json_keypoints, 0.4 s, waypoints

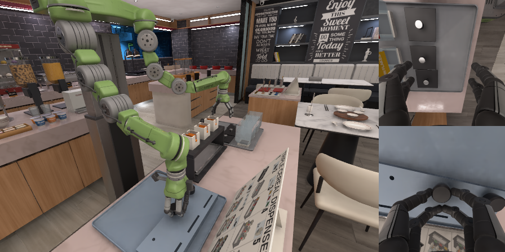R 587 -265 55, 0 0 -100, -24 97 0, 32, tips 19 -24 146, 18 24 146, -18 6 141, -18 -6 141. L 437 503 149, 0 0 -100, -100 0 0, 118, tips 18 66 147, 18 -67 147, -18 -67 147, -18 67 147. Base. Camera 863 -608 559, -50 77 -39, 85 53 -3
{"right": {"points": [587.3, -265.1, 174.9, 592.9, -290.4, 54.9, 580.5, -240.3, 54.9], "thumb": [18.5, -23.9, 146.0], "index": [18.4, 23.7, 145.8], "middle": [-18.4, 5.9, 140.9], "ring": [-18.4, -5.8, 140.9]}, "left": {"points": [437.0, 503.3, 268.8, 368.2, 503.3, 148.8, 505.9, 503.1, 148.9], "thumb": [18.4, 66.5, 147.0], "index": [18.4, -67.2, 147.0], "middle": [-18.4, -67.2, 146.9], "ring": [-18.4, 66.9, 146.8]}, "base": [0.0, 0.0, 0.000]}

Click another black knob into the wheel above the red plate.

{"right": {"points": [586.2, -265.1, 254.0, 591.3, -282.6, 134.1, 582.4, -247.8, 134.0], "thumb": [18.5, 11.4, 129.1], "index": [18.4, -23.4, 118.8], "middle": [-18.4, -21.5, 122.8], "ring": [-18.4, 21.6, 122.8]}, "left": {"points": [437.2, 503.6, 268.6, 367.8, 503.7, 148.7, 506.4, 503.5, 148.6], "thumb": [18.4, 67.2, 147.0], "ring": [-18.4, 67.0, 146.8]}, "base": [0.0, 0.3, 0.000]}
